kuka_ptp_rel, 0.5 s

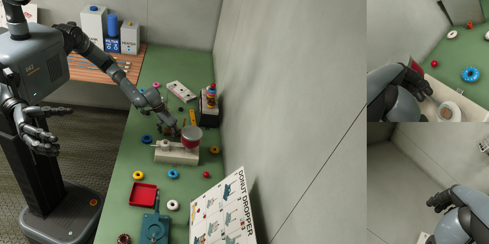R joints -15 69 49 144 -143 66 -42, 489 -322 663, 93 37 -3, 37 -93 1, 96, tips 17 -13 122, 29 106 123, 6 107 125, -18 107 121. L joints 6 44 -28 106 20 -57 37, 557 270 159, 0 0 -100, -100 5 0, 50, tips 16 -13 124, 27 -80 125, 6 -80 124, -13 -40 67. Torso joints 834. Base. Camera 912 -717 1171, -20 73 -66, 92 36 12

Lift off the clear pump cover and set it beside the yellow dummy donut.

R: PTP_REL {A1 -0.01, A2 -0.02, A3 0.05, A4 0.04, A5 0.02, A6 0.03, A7 -0.01}
L: PTP_REL {A1 0.41, A2 -2.50, A3 -1.86, A4 -3.63, A5 -2.65, A6 2.35, A7 0.49}
L: GRIP(40.2)
L: SET_thumb({thumb_x -0.1, thumb_y -5.0, thumb_z 0.0})
L: SET_index({index_x -0.3, index_y 3.2, index_z 0.1})
L: SET_middle({middle_x 0.0, middle_y 3.8, middle_z -0.1})
